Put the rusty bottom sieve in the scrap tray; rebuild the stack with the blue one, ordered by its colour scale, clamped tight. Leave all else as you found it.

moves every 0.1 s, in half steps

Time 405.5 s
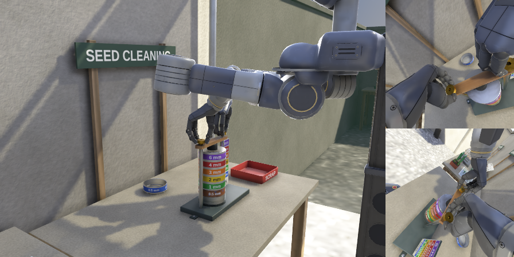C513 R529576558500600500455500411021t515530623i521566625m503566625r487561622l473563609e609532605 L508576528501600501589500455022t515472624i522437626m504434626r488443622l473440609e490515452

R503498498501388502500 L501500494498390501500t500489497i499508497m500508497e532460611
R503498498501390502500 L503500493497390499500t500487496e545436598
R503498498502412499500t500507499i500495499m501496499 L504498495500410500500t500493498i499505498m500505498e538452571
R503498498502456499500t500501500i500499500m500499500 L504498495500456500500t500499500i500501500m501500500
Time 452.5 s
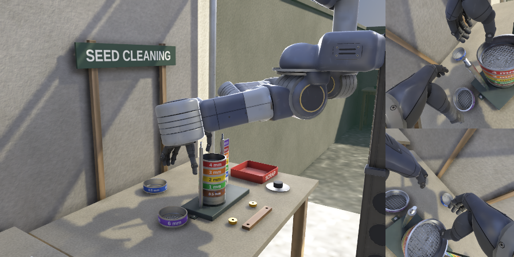C513 R505589551500600500406500534055t515510624i521583625m504578625r488578622l472576609e588538597 L491597515500600499564499423096t515519620i521388621m504387622r487387618l472389598e494538418

Rt500505500i500495500m500495500r500495500l500495500
Rt500505500i500495500m500495500r500495500l500495500
Rt500505500i500495500m500495500r500495500l500495500
Rt500505500i500495500m500495500r500495500l500495500
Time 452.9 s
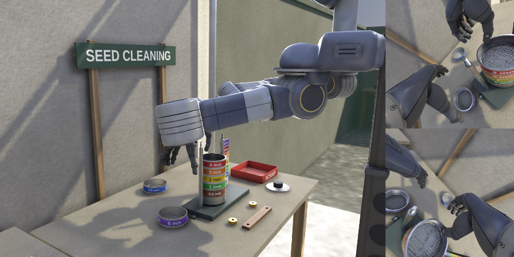C513 R505589551500600500406500534043t515516624i521577625m504572625r488572622l472570609e587538596 L491597515500600499564499423096t515519620i521388621m504387622r487387618l472389598e494538418

Rt500505500i500495500m500495500r500495500l500495500
Rt500505500i500496500m500495500r500495500l500495500
Rt500505500i500496500m500495500r500495500l500495500
Rt500505500i500496500m500495500r500495500l500495500
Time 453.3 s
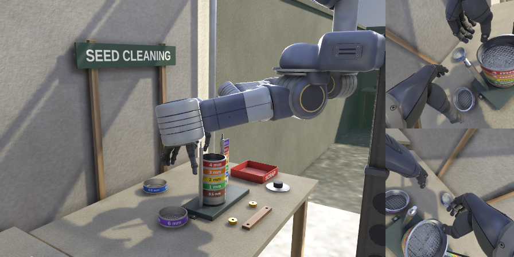C513 R505589551500600500406500534031t515522624i521571625m504565625r488566622l472564609e587538596 L491597515500600499564499423096t515519620i521388621m504387622r487387618l472389598e494538418

Rt500505500i500496500m500495500r500495500l500495500
Rt500505500i500496500m500495500r500495500l500495500
Rt500505500i500496500m500495500r500495500l500495500
Rt500505500i500496500m500495500r500495500l500495500
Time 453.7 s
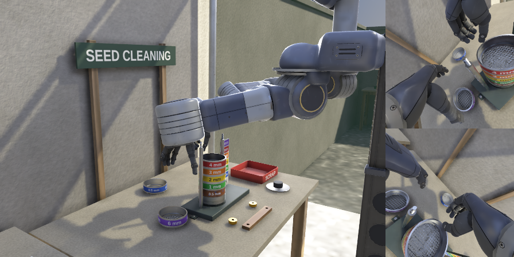C513 R505589551500600500406500534020t515528624i521566625m504559625r488560622l472557609e587538596 L491597515500600499564499423096t515519620i521388621m504387622r487387618l472389598e494538418

Rt500505500i500496500m500495500r500495500l500495500
Rt500505500i500496500m500495500r500495500
Rt500505500i500495500m500495500r500495500
Rt499505500i500495500m500496500r500496500
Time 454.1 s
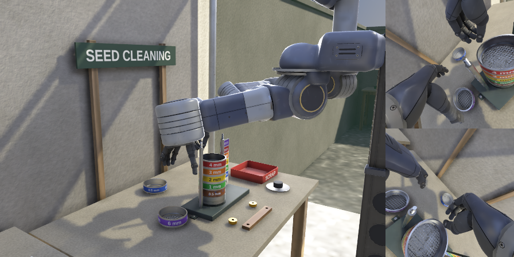C513 R505589551500600500406500534008t516534624i521561625m504553625r487553622l472553609e587538596 L491597515500600499564499423096t515519620i521388621m504387622r487387618l472389598e494538418

Rt499505500i500495500
Rt500505500i500495500
Rt500505500i500495500
Rt500505500i500495500
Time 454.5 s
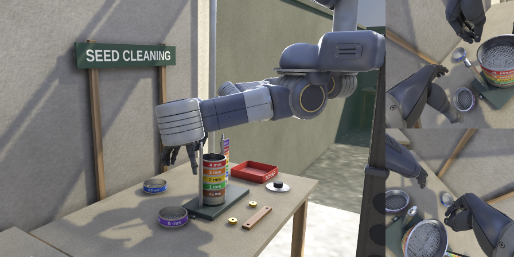C513 R505589551500600500406500534000t515540625i521555625m504551625r488551622l472552609e587538596 L491597515500600499564499423096t515519620i521388621m504387622r487387618l472389598e494538418

Rt500505498i500497499m500498499
Rt502521491i499489495m500494497
Rt505534482i499482491m501490495
Rt504526487i499486494m501493496
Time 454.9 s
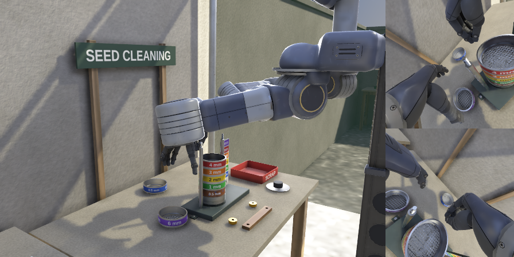C513 R505589551500600500406500534000t514546623i520553625m504549625r488551622l472552609e587538596 L491597515500600499564499423096t515519620i521388621m504387622r487387618l472389598e494538418

Rt503516493i500490496m500496498
R505498497t502509495i501493497m499498498r500501500l500501500 L499498496
R518498488t500492501i502509502m499514503r499515503l498512502 L486498476
R535500476t499458503i502539503m498543504r499536504l496538499 L471498454
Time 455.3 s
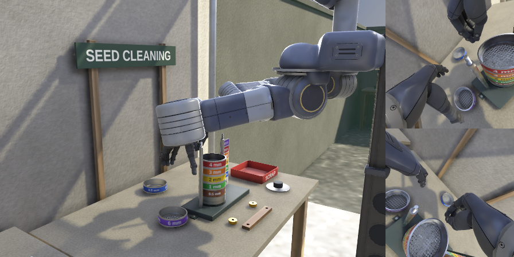C513 R506589550500600500406500534000t515545622i521555626m504552625r487554623l471555610e588538597 L489597513500600499564499423096t515519620i521388621m504387622r487387618l472389598e495538415

R548500467499498498500t499437498i502551498m498559498r499555497l499550492 L465498442e527488440
R551500465t500446495i500546493m500545495r501542495 L468500442e528486445
R546502471t501469492i499526492l503519492 L496512452e526498456
R534504479m501509497r501511496l503507495 L530528463e524514467
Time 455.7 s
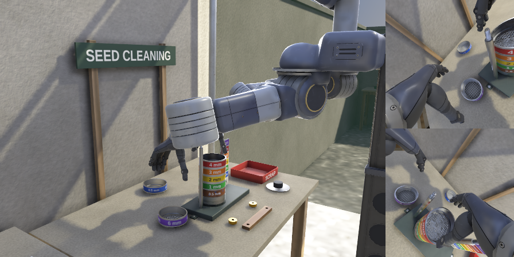C513 R516590543500600500406500534096t515484621i522610622m503609624r487607621l470605602e589539597 L484598502500600499564500423096t515519620i521388621m504387622r487387618l472389598e501536403

R519502489t502496498m501504498l502505496 L557540459
Ri499500500 L567548449
L573552443
Rt501501501l499503498 L574552445502498499500e564542449
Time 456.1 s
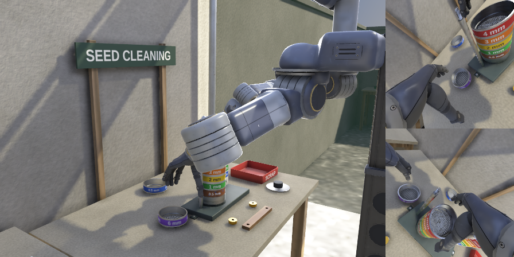C513 R518590542501600500406501534096t517480619i521613621m504613622r487613618l473606601e589539597 L497608491500600499564500423096t515519620i521388621m504387622r487387618l472389598e511544393

Rl499503498 L570548450e567534452
Rt498501500l499504497 L563544454500500500500e566528458
Rl499504497 L550536463e555518467
L537526472e540510477
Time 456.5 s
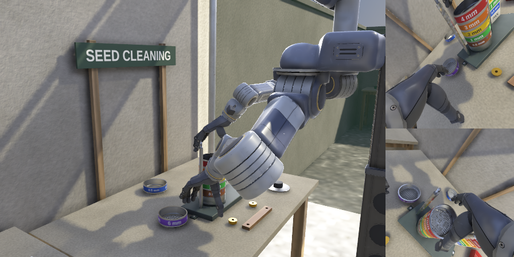C513 R518590542501600500406501534096t516482619i521613621m504613622r487613618l472608600e589539597 L510618481500600500565501424096t515519620i521388621m504387622r487387618l472389598e526551383

L521512485
hold
hold
L500500500
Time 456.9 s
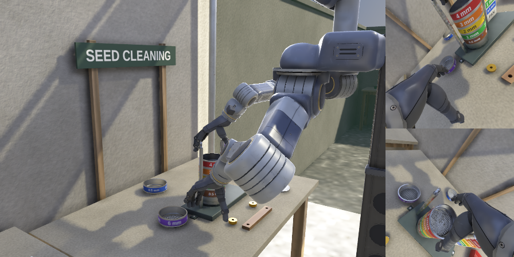C513 R518590542501600500406501534096t515482619i521613621m504613622r487613618l472609599e589539597 L513620480500600500565500424096t515519620i521388621m504387622r487387618l472389598e529551382

R503504501
R503526501
R503548501t500503502i500493503m500495502r500495503l500493505e503520498
R503546501i500492504m500495503r500494503
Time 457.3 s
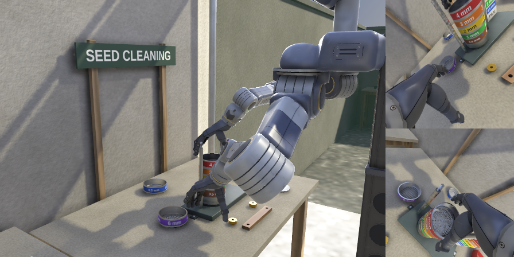C513 R518596542501600500406501533096t515482620i521611622m504612622r487612619l472607600e590542597 L513620479500600500565500424096t515519620i521388621m504387622r487387618l472389598e529551382

R503530501t500504503m500495503r500494503
R502514499t500504502i500496502m500495502r500494501l500495502
Rt500504502i500501500m500494501r500495500l500495502
Rt500501500m500495500r500495500l500495502
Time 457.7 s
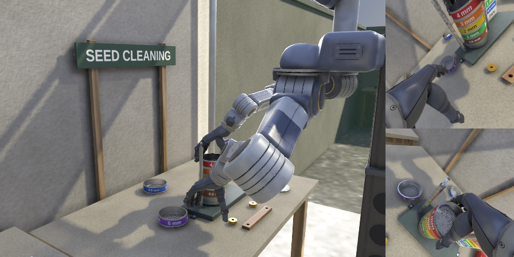C513 R518600542501600500406501534096t515485622i521608623m504605625r487604622l473595607e590544597 L513620479500600500565500424096t515519620i521388621m504387622r487387618l472389598e529551382

Rm500495500r500495500l499494502
Rm500495500r500495500l499494501
Rt500502501i500498501m499500500r500498500l499501499 L504498502
R503500501t500518504i500490503m500497500l500513495 L508494509
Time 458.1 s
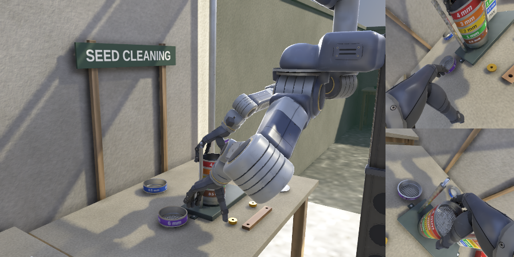C513 R518600542501600500406501534096t515485622i521608623m504601625r488599621l473586610e590544597 L513620480500600500565500424096t515519620i521388621m504387622r487387618l472389598e529552382

Rt500536505i499482505m500492501 L514488517
Rt502549503i499476505m501487501l499510496 L517486525
Rt501544502i499476505m500486501 L520484530
Rt501542501i499474505m501484500l500498501 L524482535
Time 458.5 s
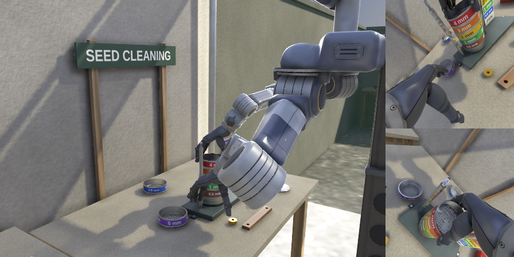C513 R518600541501600500406501533096t515491624i521606624m504602626r487599621l472599605e590544597 L516617484500600500565500424096t515519620i521388621m504387622r487387618l472389598e526556386

L526480538
R501498502r500499500 L525478541
R501494502l500501500 L528478544
R501484502501500502500r500493501l500502499 L532474551
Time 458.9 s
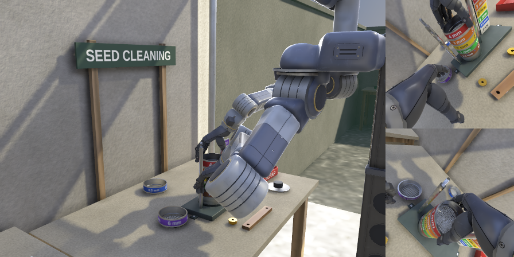C513 R518599542501600500406501534096t515492624i522606624m504602625r487599621l472597606e590544597 L520613492500600500565500424096t515519620i521388621m504387622r487387618l472389598e521566396

R503474501 L538470556
R503464498r500496501 L545464566
R500460500e494474502 L548460574
R485468513 L549462576
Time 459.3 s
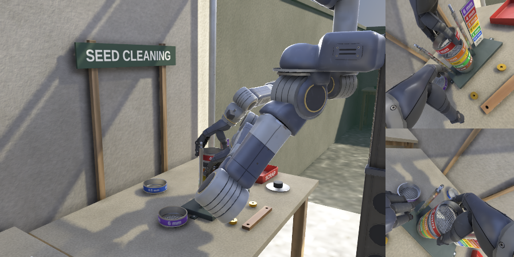C513 R518593542500600500406500534096t515491624i522605624m504602625r487598622l472598605e589540597 L530605508500600500565500424096t515519620i521388621m504387622r487387618l472389598e516581420

R468478524r501495501 L548464574
R447488539 L538464578
R428492551e491492497 L526466584
R427502564e493496497 L493476582
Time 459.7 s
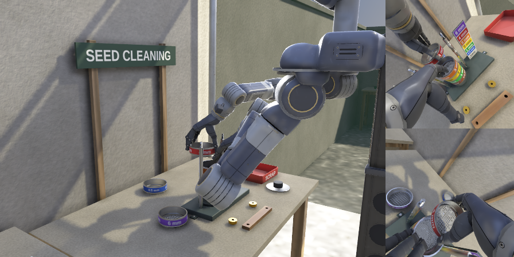C513 R507590550501600500406501533096t515491624i522605624m504602625r487598622l472598605e588538597 L537598525500600499565499424096t515519619i521388621m504387622r487387618l472389598e516585449

R439510573e499504498 L457488575
R474526578500494500500e528510512 L435496564
R514540580501486502500e560520524 L432502553
R541550581499482503500e580526528 L443504541
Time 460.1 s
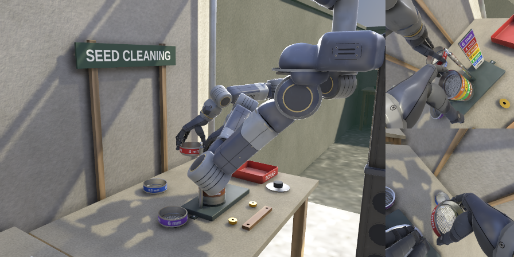C513 R499594565501600500405501530096t515491624i522605624m504602625r487598622l472598605e594540599 L527596538500600499565499424096t515519619i521388621m504387622r487387618l472389598e511580456

R552552576499480503500e583526523 L459502528
R553552575500480500500e579522516 L476500514
R551552572500480500500e570518510
R550552573500480500500 L499500498
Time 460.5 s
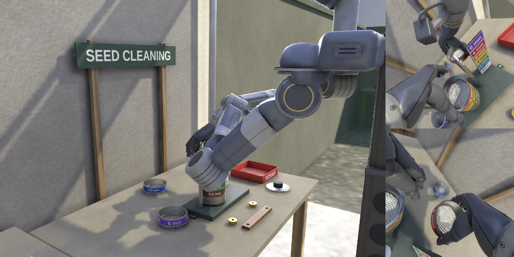C513 R511607584500600500401501514096t515491624i522605624m504602625r487598622l472598605e611545603 L519597544500600500565500424096t515519619i521388621m504387622r487387618l472389598e510578456

R551552574501482502500
R551552574501480502500
R550552573502480499500t500540501i497476504m501483500
R543558563502480499500
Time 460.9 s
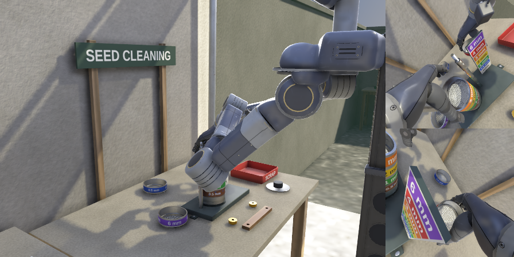C513 R522619600500600500400500500096t515491623i522605624m504602625r487598622l472598605e624550603 L519597544500600500565500424096t515519619i521388621m504387622r487387618l472389598e510578456

R535562548500482500500e514540485
R523556530500488500500e503534486
R512546514e495528489
R504528502
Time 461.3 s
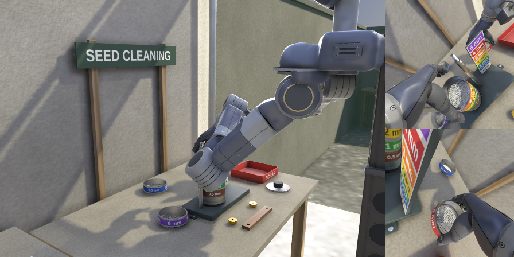C513 R527632608500600499400500491096t515491623i521604624m504602626r487598622l472598605e626558600 L519597544500600500565500424096t515519619i521388621m504387622r487387618l472389598e510579456

hold
R501498497503500501500
hold
hold
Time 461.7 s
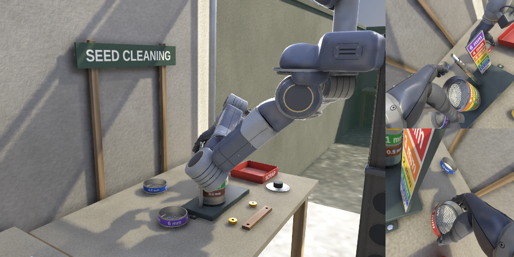C513 R527633608500600500400500491096t515491623i521604624m504602626r487598622l472598605e626559599 L519597544500600500565500424096t515519619i521388621m504387622r487387618l472389598e510579457

hold
Ri499478504
R499496496
hold
R499496496
hold
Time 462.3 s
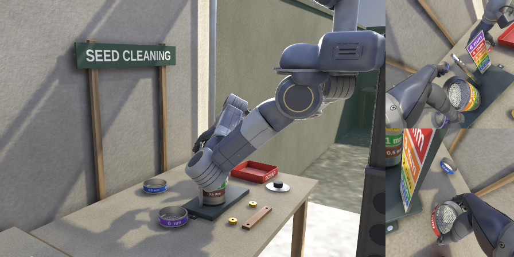C513 R527633608500600500400500491096t515491623i521604624m504602626r487598622l472598605e626559599 L519597544500600500565500424096t515519619i521388621m504387622r487387618l472389598e510579457

hold
hold
R502514499503500501500 L501526494
R501530502504500499500 L501550494t500496502i500506503m500504502r500503502l500508505
R502530499 L501548494t500495503m500505503r500504503l500509506
